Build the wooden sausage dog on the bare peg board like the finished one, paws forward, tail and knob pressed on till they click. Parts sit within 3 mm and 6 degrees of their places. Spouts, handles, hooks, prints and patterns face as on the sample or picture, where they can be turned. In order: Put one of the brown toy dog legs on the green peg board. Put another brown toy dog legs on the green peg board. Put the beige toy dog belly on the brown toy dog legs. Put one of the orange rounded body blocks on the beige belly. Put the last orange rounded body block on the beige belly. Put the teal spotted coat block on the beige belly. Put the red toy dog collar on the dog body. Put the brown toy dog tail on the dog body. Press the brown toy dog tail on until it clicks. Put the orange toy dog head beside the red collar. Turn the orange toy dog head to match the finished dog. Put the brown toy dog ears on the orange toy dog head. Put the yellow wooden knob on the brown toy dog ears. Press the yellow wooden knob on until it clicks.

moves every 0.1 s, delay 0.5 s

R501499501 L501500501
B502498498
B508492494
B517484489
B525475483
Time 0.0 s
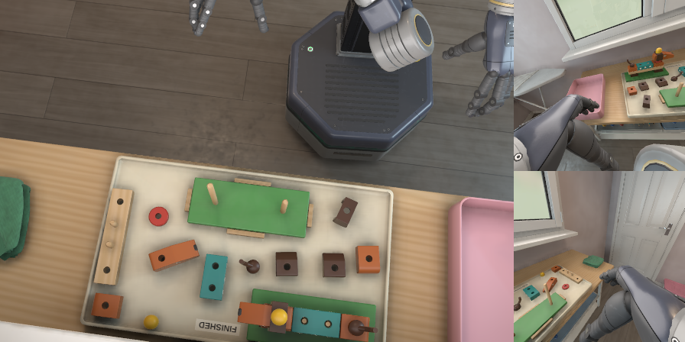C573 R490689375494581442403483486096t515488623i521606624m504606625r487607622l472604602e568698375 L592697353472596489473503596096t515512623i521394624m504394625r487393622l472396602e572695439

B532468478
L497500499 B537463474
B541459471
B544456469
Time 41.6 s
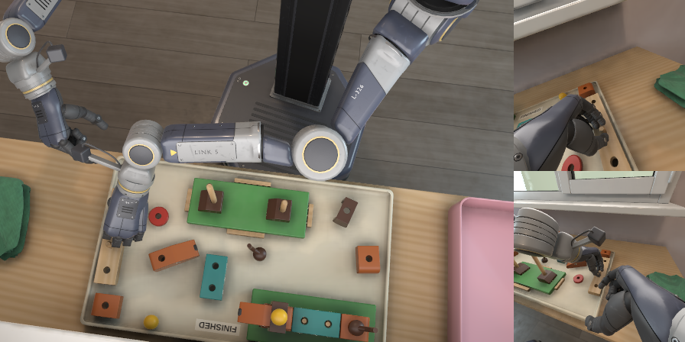C573 R423729336558581492487500401037t515511624i515582625m506543574r490540566l479539559e411705440 L428748299466594504511500599011t515467624i521441625m504440625r488441622l472439609e528701322

L513499500t500499500i500501500m500502500r500503500l500502500
L515499499t501490498i500507499m500500499l500502500e512501492
L513499499t501489497i499508498l500501500
L507498499t500496499i500501499m500495500r500495500l499495500
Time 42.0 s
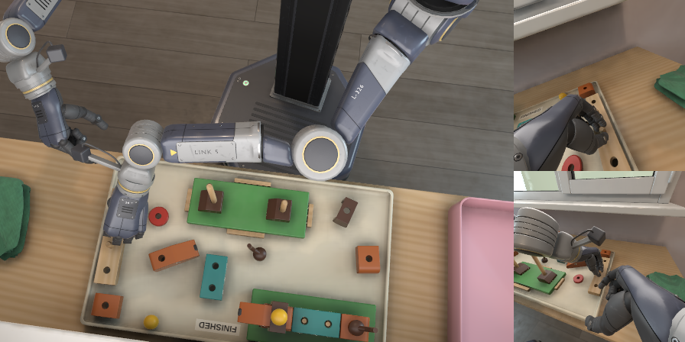C573 R423729336558581492487500401037t515511624i515582625m506543574r490540566l479539559e411705440 L429748299466594504511500599008t515468624i521444626m504445625r487447622l473446609e529701321

L503498500t499508501i500490501m500490501r500488500l499490500
Lt499513502i500486501m500488501r500484501l501488500
L501498501r500489500l500491500
Lm500495500r500494499l500492500
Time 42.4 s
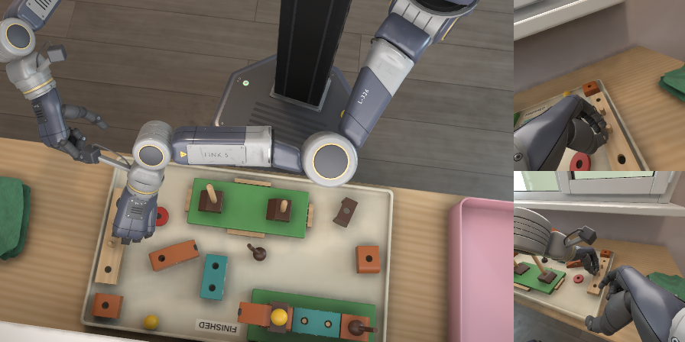C573 R423729336558581492487500401037t515511624i515582625m506543574r490540566l479539559e411705440 L434748298466594504511500599000t516461623i521448625m504447624r487450622l472448609e534702318

Lr500498499l500495500
hold
Rt500497501i501505501m500500507r500500502
Rt499489501i502512501m499508528r500500519l501498509
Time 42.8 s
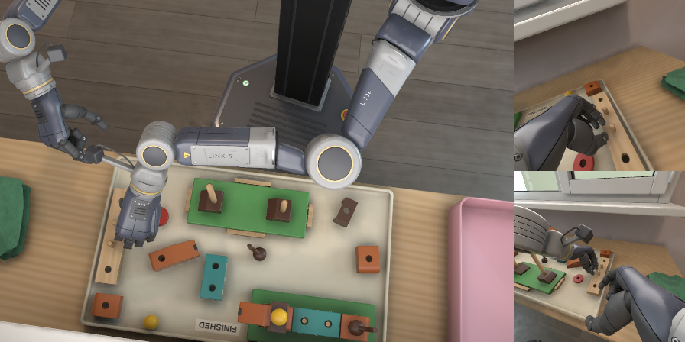C573 R423729336558581492487500401037t515511624i515582625m506543574r490540566l479539559e412705440 L434748298466594504511500599020t515471624i521436625m504436625r487435622l472436609e534702318

Rt500482499i505519499m498535546r498514543l500504531
Rt500481498i505518498m498559542r495551552l496531547
Ri502510498m499554522r497564535l493561535
Ri501505499m499529504r500546513l494558512
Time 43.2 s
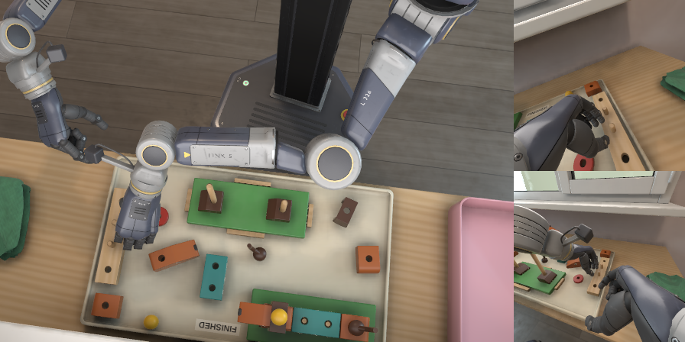C573 R423729336558581492487500401038t515510625i515583626m506543575r490540566l479539559e411705440 L434748298466594504511500599024t515473624i521434625m504434625r487433621l472432609e534702318

Rm500511499r502524499
Ri501501500r501509499l499512495
Rm500503500r500506499l499507497
R502499499500499501500t500510501i500494501m500493500r500494500l499493503 L502496500
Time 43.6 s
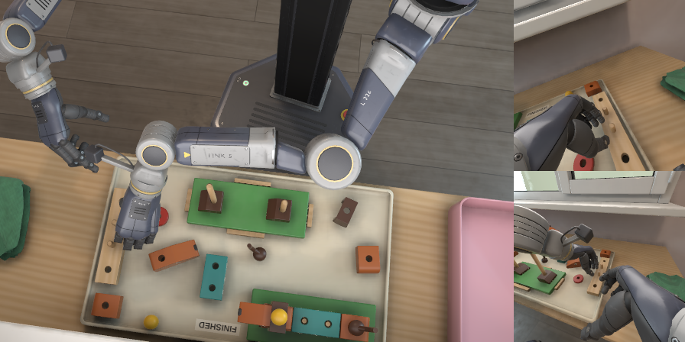C573 R423729336558581492487500401095t515489624i520605624m504595626r486582623l476567609e411705440 L434748298466594504511500599024t515473624i521434625m504434625r487433621l472432609e534702318

R503499493500494502500t500516501i500488501m500487500r500489500 L506487500
R503499486500488504500i500487501m500488500r500489500l500493503 L512476499
R503498483500484505500t500512500i500488500m500488500r500489500l500492502 L521468498500500501500
R504498484500483506500t500513500i500488500m500488500r500489500l500485501 L530467497501500502500e527493483
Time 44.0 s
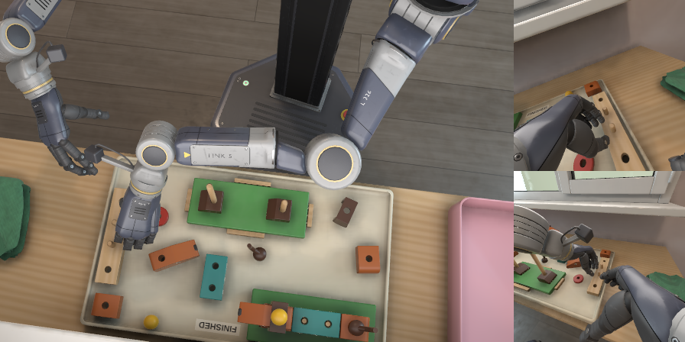C573 R423729336558581492487500401096t515488623i521606624m504606625r488606622l473601604e411705440 L434748298466594504511500599024t515473624i521434625m504434625r487433621l472432609e534702318

R505498484499483506500t500514500i500489500m500488500r500489500l500485501 L539472496501500503500
R505499484499482506500t500512500i500488500m500488500r500489500l500488500e490488466 L546479495501500504500
R505499484499482505500t500510500i500488500m500488500r500488500l500490500e492488465 L550487494500500504500
R504498484498482505500t500509500i500488500m500488500r500488500l500495500e494488465 L552493494500500503500
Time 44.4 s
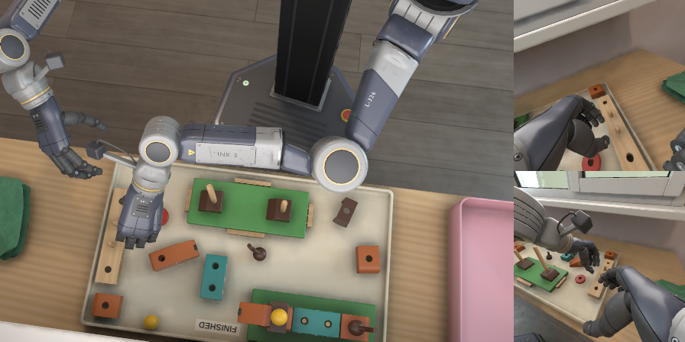C573 R423729331555584501503500400072t515505624i521591625m504592625r488593622l472591608e407703431 L439739298465594504511500599024t515473624i521434625m504434625r487433621l472432609e539700315

R504498484497482506500t500498500i500498500m500499500l501500500 L552497494501500503500
R504499485497482506500t500506499i500496500m500499500r500493499l501498500 L552498494501500504500e553513504
R505499485498482505500t500503500i500496500m500496500r500495500 L551499495501501504500e554513509
R505499485497482505500t500504500m500495500l500497500 L551500495501501503500e553513514
